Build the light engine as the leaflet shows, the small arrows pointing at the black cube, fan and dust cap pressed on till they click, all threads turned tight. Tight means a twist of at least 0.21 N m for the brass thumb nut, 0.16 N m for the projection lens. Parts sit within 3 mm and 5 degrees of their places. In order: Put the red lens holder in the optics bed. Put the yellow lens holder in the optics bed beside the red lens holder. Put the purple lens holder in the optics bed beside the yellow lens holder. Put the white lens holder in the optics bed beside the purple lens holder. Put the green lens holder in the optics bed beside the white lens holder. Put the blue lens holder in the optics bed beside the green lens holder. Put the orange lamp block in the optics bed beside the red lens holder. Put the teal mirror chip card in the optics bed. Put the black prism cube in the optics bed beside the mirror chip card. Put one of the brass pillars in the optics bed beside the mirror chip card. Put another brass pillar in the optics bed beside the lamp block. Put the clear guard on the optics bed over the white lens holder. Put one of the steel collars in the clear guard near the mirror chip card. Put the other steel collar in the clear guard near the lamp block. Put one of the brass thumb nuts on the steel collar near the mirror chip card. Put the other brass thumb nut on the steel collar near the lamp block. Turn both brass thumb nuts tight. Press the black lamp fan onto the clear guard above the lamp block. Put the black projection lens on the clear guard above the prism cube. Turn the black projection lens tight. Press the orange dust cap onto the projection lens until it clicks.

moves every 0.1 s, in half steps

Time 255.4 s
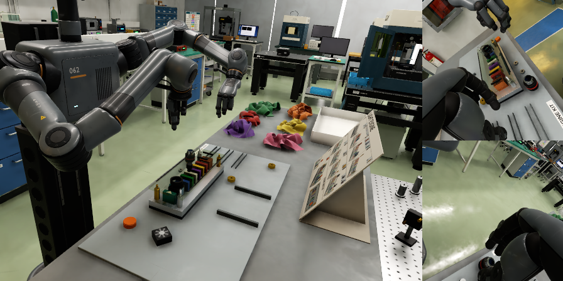C523 R477584477500600500486500599030t517523624i526570625m506570625r487540567e425575398 L518588521499600500527500596014t517475624i525433624m506456575r487460566e463522597

hold
Rt500498500i500503500m500499499
Rt500489501i501513502m500488492
Rt500476501i502525501m500479476
Rt500469499i503529499m500476459
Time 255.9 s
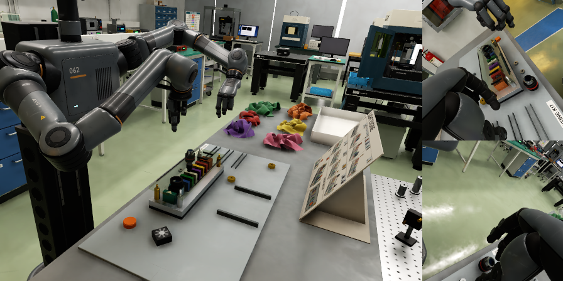C523 R477584477500600500486500599046t517508626i527589627m506553608r487540567e425575398 L518588521499600500527500596014t517475624i525433624m506456575r487460566e463522597

Rt500474497i502522497m500486461
hold
Rm500499490
Rm500500497
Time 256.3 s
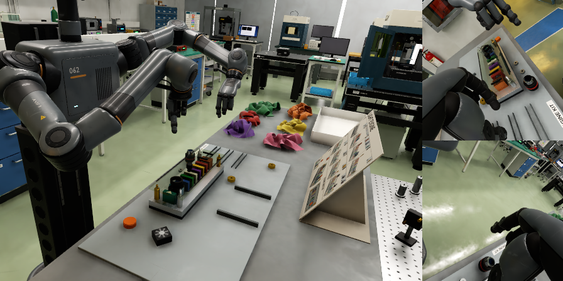C523 R477584477500600500486500599070t517488622i529605624m506544576r487540567e425575398 L518588521499600500527500596014t517475624i525433624m506456575r487460566e463522597

Ri500499500
R498516501t500505501i499494501
R498536501t500511502i499489501
R499560503t500510501i499488500
